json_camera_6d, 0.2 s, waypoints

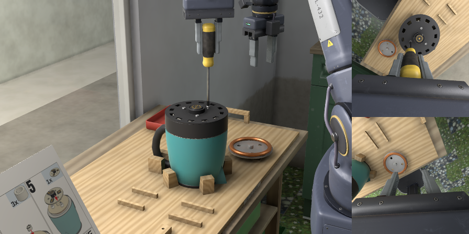R 236 -157 1436, 2 93 38, 81 -24 54, 50. L 76 -160 1221, 2 93 35, -100 6 -8, 29. Base. Camera 652, -2 -93 -38
{"right": {"position": [0.236, -0.157, 1.436], "rotation": [-0.586, -0.294, 0.755, 0.810, -0.235, 0.537], "gripper": 0.050}, "left": {"position": [0.076, -0.160, 1.221], "rotation": [0.096, 0.351, -0.931, -0.995, 0.057, -0.081], "gripper": 0.029}, "base": [0.000, 0.000, 0.000]}

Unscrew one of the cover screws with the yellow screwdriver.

{"right": {"position": [0.236, -0.157, 1.436], "rotation": [-0.585, -0.294, 0.756, 0.811, -0.232, 0.537], "gripper": 0.050}, "left": {"position": [0.077, -0.156, 1.223], "rotation": [0.108, 0.353, -0.930, -0.994, 0.067, -0.090], "gripper": 0.000}, "base": [0.000, 0.000, 0.000]}
